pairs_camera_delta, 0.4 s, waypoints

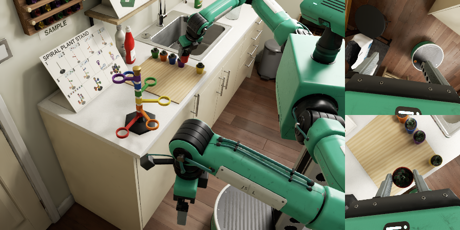R 61 -312 1473, -24 44 87, 83 -37 41, 49. L 32 204 723, -2 73 69, 18 -67 72, 110. Base. Camera 979, 3 -73 -69

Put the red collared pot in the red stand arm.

R: position x=-47 y=+94 z=-101 rotation rx=-0.4 ry=-3.7 rz=-3.5 grip=-3 | L: position x=+0 y=+1 z=+0 rotation rx=+0.0 ry=+0.0 rz=+0.1 | base forward=+0 left=+0 turn_left=+0.0
